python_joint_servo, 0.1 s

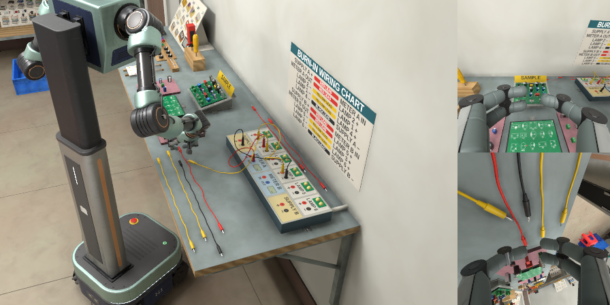R joints -45 35 113 67 -57 -150, 194 -229 64, 8 58 -81, -82 51 28, 18, tips 0 -18 130, 12 17 131, -12 17 130. L joints -32 21 139 48 -38 60, 422 147 323, 77 -54 -33, -57 -82 0, 18, tips 0 18 130, 12 -17 130, -12 -17 130. Torso joints 870. Base. Camera -886 -1422 1197, 61 53 -59, 65 -76 0
right.servo_j([-0.785, 0.605, 1.972, 1.166, -0.993, -2.610])
right.gripper.move(0.018)
right.move_thumb(0.000, -0.018, 0.130)
right.move_index(0.012, 0.017, 0.131)
right.move_middle(-0.012, 0.017, 0.130)
left.servo_j([-0.555, 0.367, 2.421, 0.837, -0.669, 1.040])
left.gripper.move(0.018)
left.move_thumb(0.000, 0.018, 0.130)
left.move_index(0.012, -0.017, 0.130)
left.move_middle(-0.012, -0.017, 0.130)
torso.move(0.870)
base.move(0.000, 0.000, 0.000)

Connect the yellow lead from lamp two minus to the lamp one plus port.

right.servo_j([-0.789, 0.613, 1.968, 1.179, -0.985, -2.616])
right.move_middle(-0.012, 0.016, 0.130)
left.servo_j([-0.556, 0.345, 2.427, 0.829, -0.685, 1.027])
left.gripper.move(0.019)
left.move_thumb(0.000, 0.019, 0.129)
left.move_index(0.012, -0.017, 0.131)
left.move_middle(-0.012, -0.017, 0.131)
base.move(-0.003, -0.008, 0.020)
